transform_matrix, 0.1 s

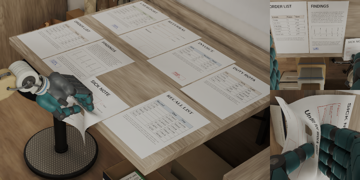R 437 -336 768, 70 1 -72, 72 0 70, 9, tips 0 -15 177, 43 19 182, 14 19 182, -14 19 182, -43 19 182. L 638 -49 1089, 0 0 -100, 0 -100 0, 156, tips 0 97 180, 43 -93 183, 14 -93 183, -14 -93 183, -43 -93 183. Camera -188 -1362 1728, 52 61 -60, 79 -62 5
right matrix: -0.005 0.719 0.695 0.437 1.000 0.002 0.006 -0.336 0.003 0.696 -0.719 0.768; gripper: 0.009; thumb: 0.000 -0.015 0.177; index: 0.043 0.019 0.182; middle: 0.014 0.019 0.182; ring: -0.014 0.019 0.182; little: -0.043 0.019 0.182
left matrix: 1.000 0.000 -0.003 0.638 0.000 -1.000 0.002 -0.049 -0.003 -0.002 -1.000 1.089; gripper: 0.156; thumb: 0.000 0.097 0.180; index: 0.043 -0.093 0.183; middle: 0.014 -0.093 0.183; ring: -0.014 -0.093 0.183; little: -0.043 -0.093 0.183

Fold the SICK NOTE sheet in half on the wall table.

right matrix: -0.006 0.714 0.700 0.440 1.000 0.001 0.007 -0.336 0.004 0.700 -0.714 0.770; gripper: 0.000; thumb: 0.000 -0.009 0.175; index: 0.043 0.018 0.181; middle: 0.014 0.018 0.181; ring: -0.014 0.018 0.181; little: -0.043 0.018 0.181
left matrix: 1.000 0.001 -0.002 0.638 0.001 -1.000 0.001 -0.049 -0.002 -0.001 -1.000 1.088
